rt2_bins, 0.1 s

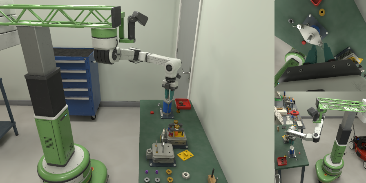R 709 169 162, 0 0 -100, 89 -46 0, 26. Base. Camera 694 -1088 807, -15 89 -44, 99 17 0

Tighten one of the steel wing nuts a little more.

0 127 133 133 128 128 152 176 128 128 128
